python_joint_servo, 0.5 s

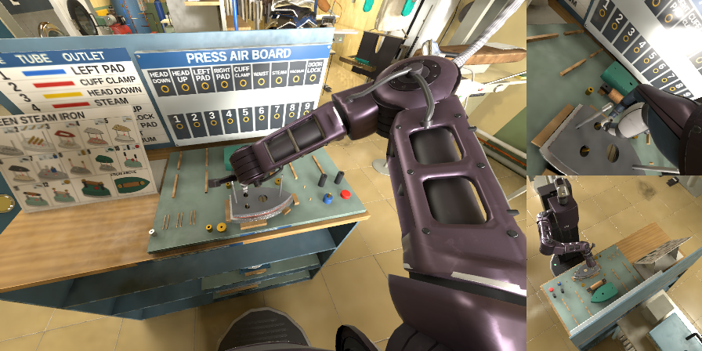R joints 113 19 -121 118 -122 65 -73, 474 10 106, 0 0 -100, 100 7 0, 2, tips 13 29 104, 13 49 105, 5 38 53, -9 35 48, -18 35 43. Torso joints 728. Base. Head -6 47. Camera 130 -10 519, 68 -7 -73, -10 -99 0
arm.servo_j([1.964, 0.324, -2.110, 2.059, -2.123, 1.134, -1.281])
arm.gripper.move(0.002)
arm.move_thumb(0.013, 0.029, 0.104)
arm.move_index(0.013, 0.049, 0.105)
arm.move_middle(0.005, 0.038, 0.053)
arm.move_ring(-0.009, 0.035, 0.048)
arm.move_little(-0.018, 0.035, 0.043)
torso.move(0.728)
base.move(0.000, 0.000, 0.000)
head.move(-0.105, 0.821)

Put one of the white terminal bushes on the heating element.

arm.servo_j([1.946, 0.320, -2.116, 2.057, -2.151, 1.132, -1.268])
arm.gripper.move(0.000)
arm.move_thumb(0.015, 0.043, 0.100)
arm.move_index(0.015, 0.036, 0.100)
arm.move_middle(0.005, 0.037, 0.054)
arm.move_ring(-0.008, 0.035, 0.048)
arm.move_little(-0.018, 0.034, 0.043)
